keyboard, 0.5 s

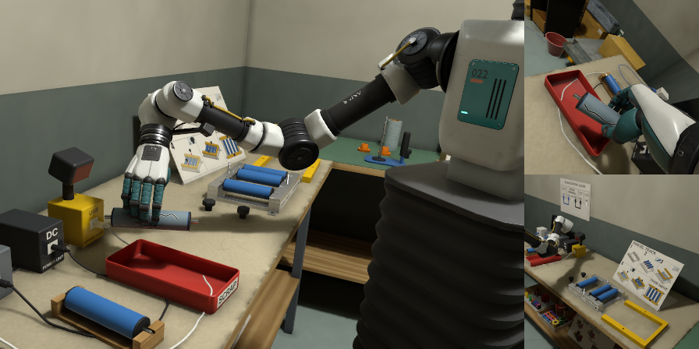R -175 359 793, 0 99 -10, 6 -10 -99, 32, tips 15 24 124, 21 72 125, 4 72 125, -12 71 122, -28 69 109. Base. Camera 479, 3 30 95, 99 -10 0

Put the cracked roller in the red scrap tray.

> d18 f1 s29 i2 e8 x15
